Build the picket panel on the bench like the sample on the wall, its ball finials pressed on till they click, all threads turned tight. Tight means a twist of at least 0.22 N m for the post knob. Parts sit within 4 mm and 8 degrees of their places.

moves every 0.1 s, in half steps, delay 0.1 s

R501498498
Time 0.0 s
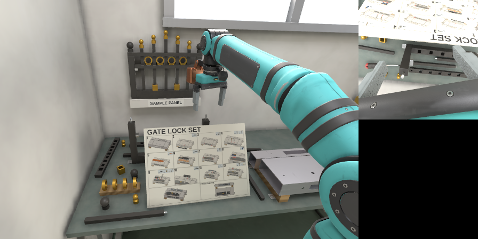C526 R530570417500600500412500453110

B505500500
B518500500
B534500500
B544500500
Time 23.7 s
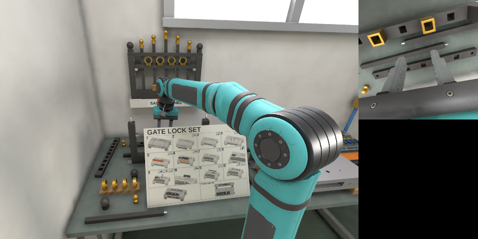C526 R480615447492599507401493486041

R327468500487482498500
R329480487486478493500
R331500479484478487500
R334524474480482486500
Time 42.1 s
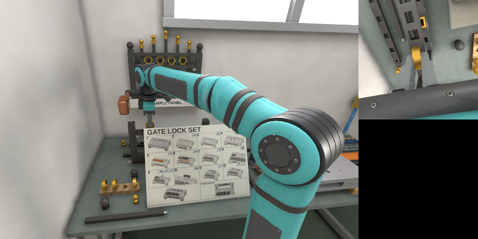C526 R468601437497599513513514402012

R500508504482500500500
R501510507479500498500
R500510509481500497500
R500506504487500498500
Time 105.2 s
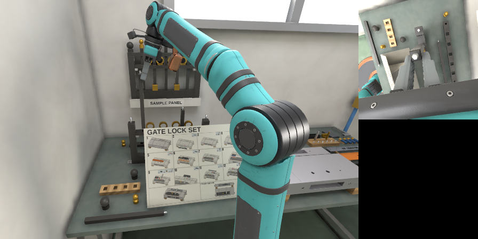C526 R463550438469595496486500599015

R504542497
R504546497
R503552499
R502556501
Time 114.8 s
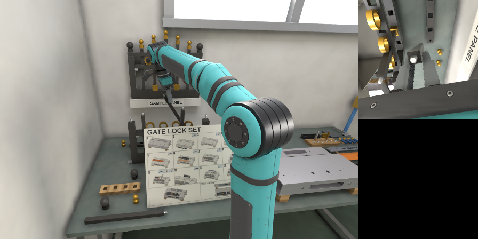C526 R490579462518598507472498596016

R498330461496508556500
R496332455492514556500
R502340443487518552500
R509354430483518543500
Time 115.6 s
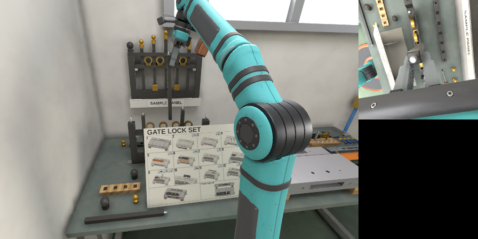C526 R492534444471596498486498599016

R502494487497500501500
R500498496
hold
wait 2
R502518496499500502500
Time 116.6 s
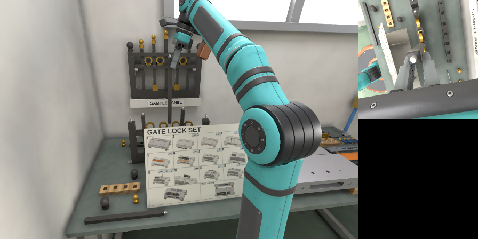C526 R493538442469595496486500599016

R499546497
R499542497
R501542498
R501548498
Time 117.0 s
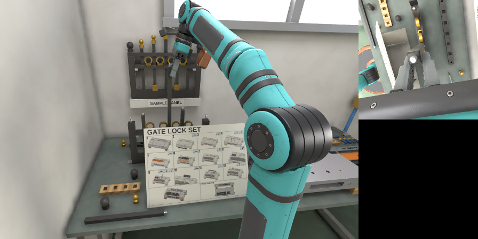C526 R493547442469595496486500599016

R503552499
R501556498
R502556496
R502558496
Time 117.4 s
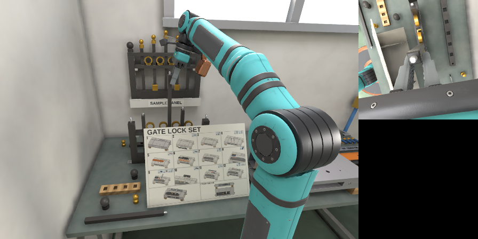C526 R493555442469595495486500599016

R502558496
R501558498
R501558498
R501556498
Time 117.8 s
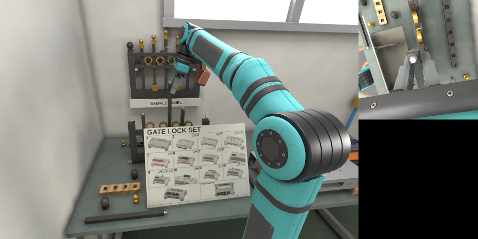C526 R493565442469595495486500599016

R501556498
R501554498
R499550497
R499546497
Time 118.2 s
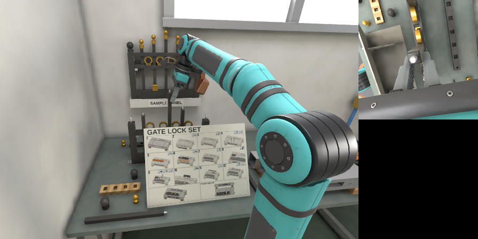C526 R493575442469595496486500599016

R499542497
R501542498
R502546496
R502542496
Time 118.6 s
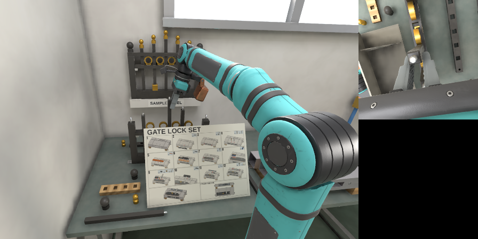C526 R493582442469595496486500599016

R502534496
R501520498
hold
hold
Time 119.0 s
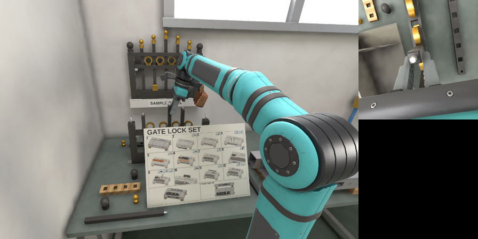C526 R493589442469595496486500599016

hold
R501498498
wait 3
R501498498500500500510
hold
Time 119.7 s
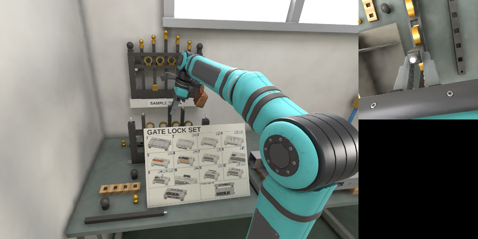C526 R493589442469595496486500599016

hold
hold
R501496498
R508474497
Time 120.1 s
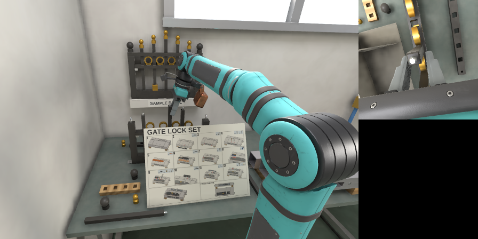C526 R493589442469595496486500599026

R516444499
R526416498504488500500
R531400496509470500500
R531406484516448499500
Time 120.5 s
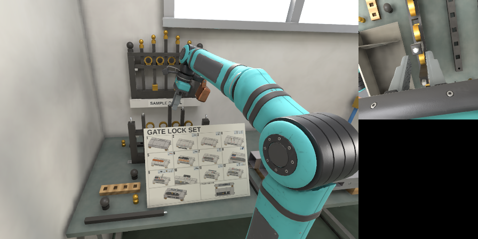C526 R495580442469595496483499599026

R524420470520430501500
R512446446521418502500
R502470425521412504500
R492496406520408506500
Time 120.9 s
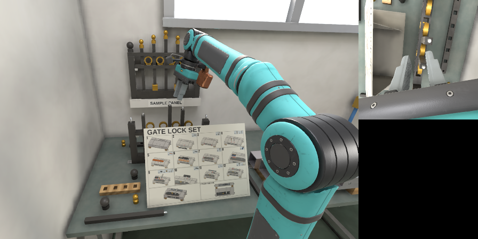C526 R499568437471595494448489585026

R485516393519408507497
R481530387519408507500
R479538386518410505500
R479540391519410503500
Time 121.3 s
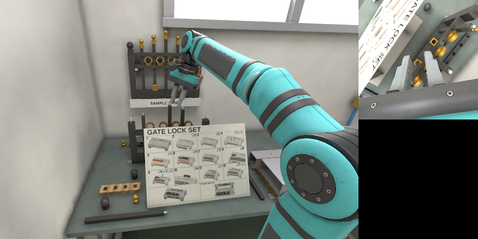C526 R496571420472595490414479546023

R481540396518410500500
R483542401519410498500
R484546404520410497500
R481556401521410495500
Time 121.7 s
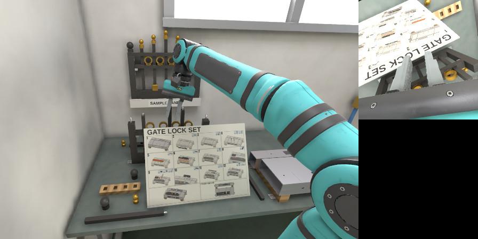C526 R493578404478597487403477496023

R477568396521410495500
R473582390521410495500
R469598385521410495500
R469614385520410497500
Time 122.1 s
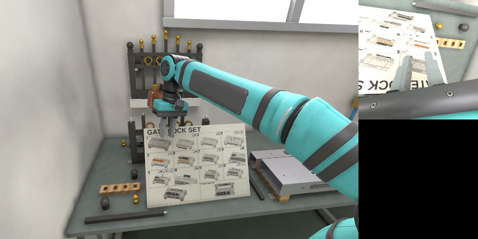C526 R489590387488599490417484446023

R469626390520410497500
R471640402517410497500
R476650416515410497500
R482656435512410495500
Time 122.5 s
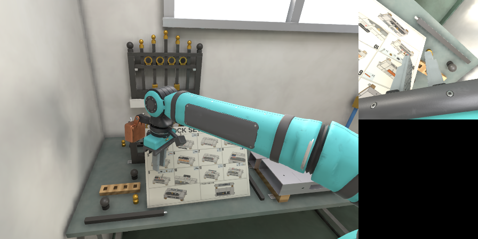C526 R484610370494600497454494411023

R486656452508412493500
R491640469505424494500
R496616482503438495500
R498576490501458498500
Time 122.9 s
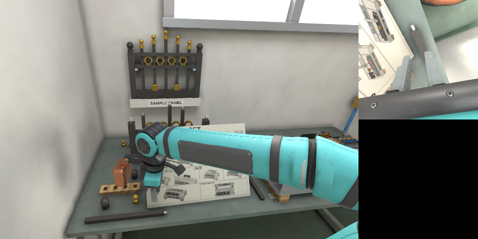C526 R481635362499600500500500400023

hold
R501512498
hold
hold
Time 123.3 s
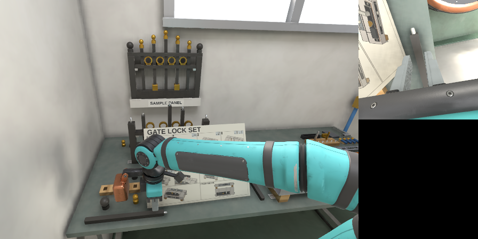C526 R481642362500600500514500401023

hold
R500526500
R500550500
R500564500
R501558498
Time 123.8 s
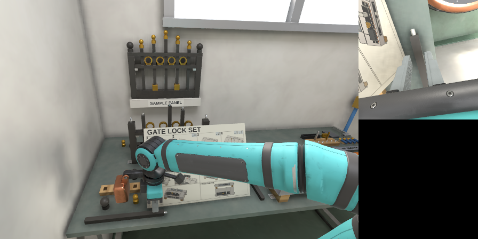C526 R481646362500600500514500401023

R501542498
R501528498
R501514498
hold
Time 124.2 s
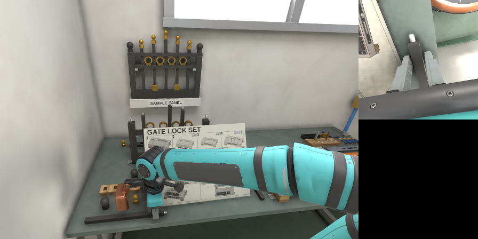C526 R481654362500600500514500401023

hold
R502498501500500500497
R502498501500500500496
hold
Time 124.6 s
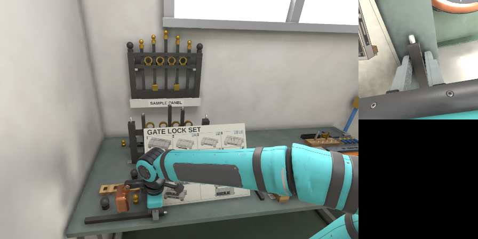C526 R481655362500600500514500401020

R501498498500500500497
hold
R501498498500500500497
hold
hold
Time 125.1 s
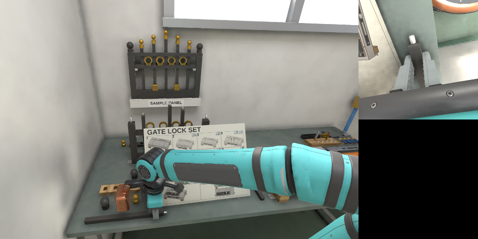C526 R481655362500600500514500401016

R501494498500500500496
R499472497500500500509
R495444497501500503500
R484406496499500515500
R474380494496500529500
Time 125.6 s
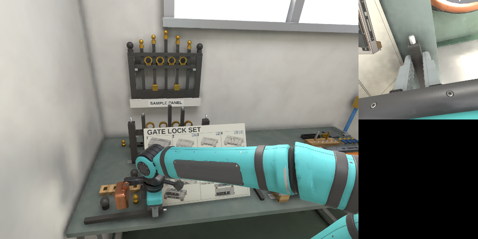C526 R481650362499600500514500401016

R461362493494500542500
R448358492493500548500
R434364489495500549500
R425372489493500548500
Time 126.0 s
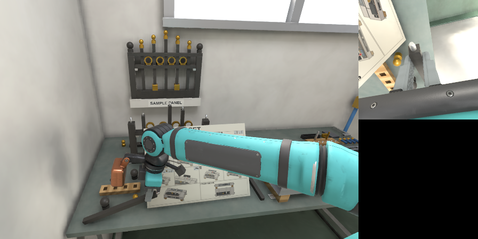C526 R474629361478597497514500401016

R428394488494500542500
R437416491495500536500
R459450493
R479474496
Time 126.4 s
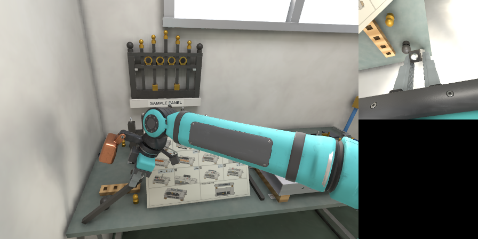C526 R463612359456590494514500401016

hold
hold
hold
R501498498500500500490
R500494500502498501500
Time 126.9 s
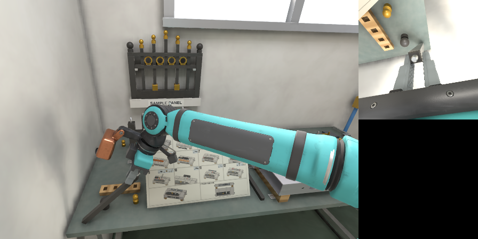C526 R461610359454588494514501401016

R501476516505490498500
R502452535513478496500
R504420563522466493500
R507396582528454489500
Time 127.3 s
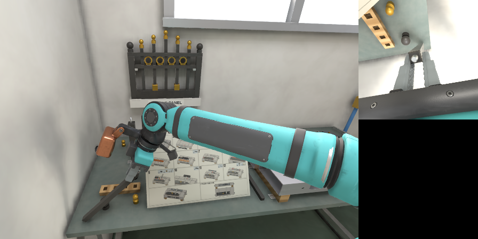C526 R461607361455589494518503402016

R511376598530448486500
R513368607531444482500
R513366610531444480500
R515366611531444478500
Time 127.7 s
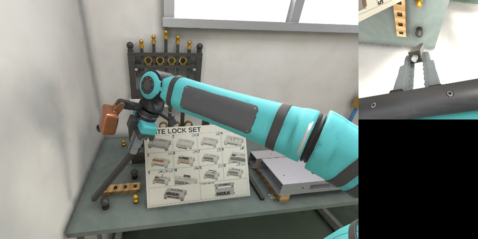C526 R463589376462593497545516412016

R517368612531444478500
R521372614531444478500
R523380613530444477500
R524388611530444477500
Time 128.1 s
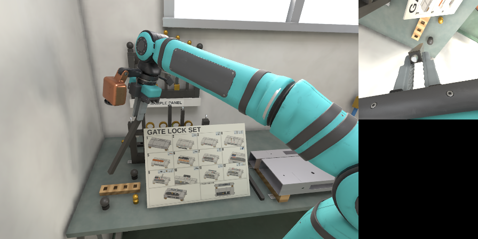C526 R465568394474596503572522434016

R525396609531444475500
R526404608531442475500
R529414607529442474500
R530422605529444474500
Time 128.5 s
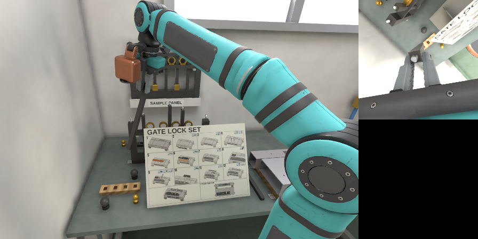C526 R469551412484598513591520464016

R530432600529446474500
R531442594528448476500
R526458581524454479500
R521472565518464482500
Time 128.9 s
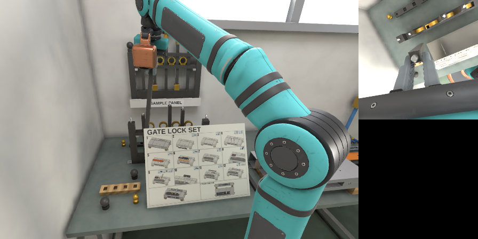C526 R473540429492597524600509496016

R513486540513476488500
hold
R504496505504496497500
hold
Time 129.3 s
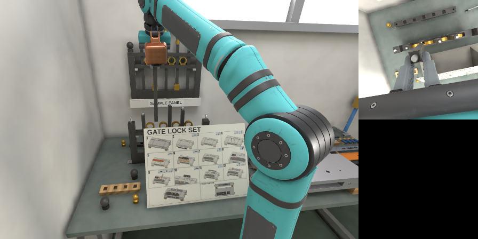C526 R476537437495595531599501514016

hold
hold
R501518498
R499538497
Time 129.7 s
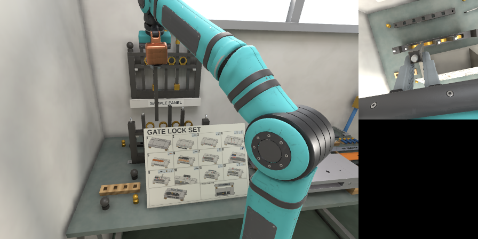C526 R476537437496595531599500514016

R499554497
R502558496
R501554498
R501548498
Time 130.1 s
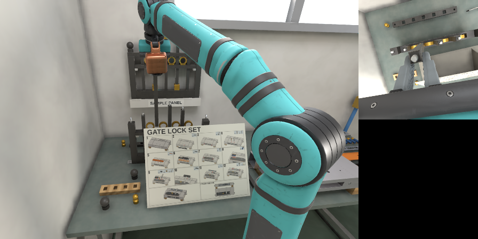C526 R476545437496595531599500514016

R502544496
R501546498
R503550499
R503556499
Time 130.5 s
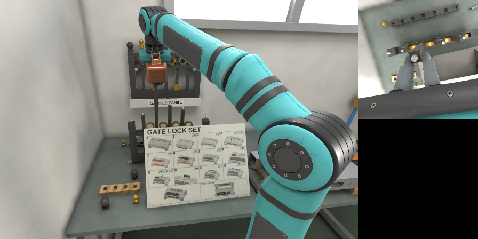C526 R476553437495595531599500514016

R504558497
R502560496
R502560496
R502562496
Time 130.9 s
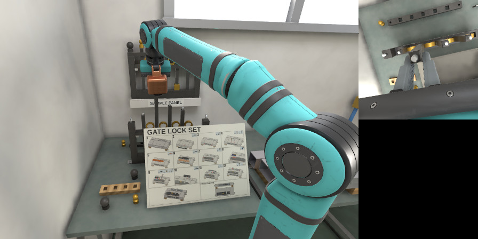C526 R476563437495595531599500514016

R501558498
R502554496
R501546498
R502542496
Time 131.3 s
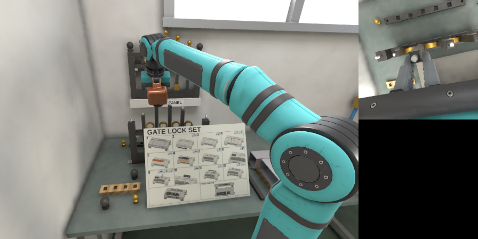C526 R476573437496595531599500514016

R501542498
R501546498
R501544498
R501542498
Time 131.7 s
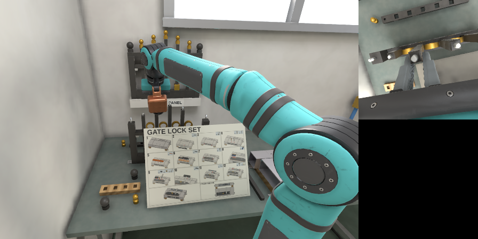C526 R476581437495595531599500514016

R503544499
R503548499
R503546499
R501536498
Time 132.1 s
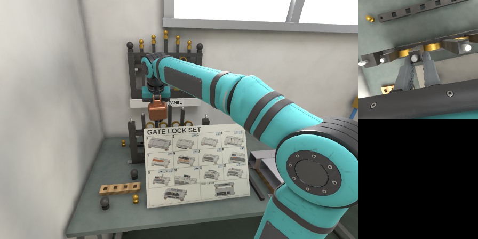C526 R476588437495595531599500514016

R501522498
hold
hold
hold
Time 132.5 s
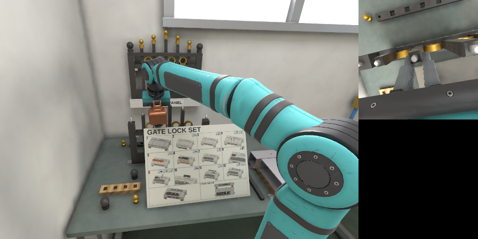C526 R476592437495595531599500514016

R501498498
hold
hold
hold
R501498498500500500510
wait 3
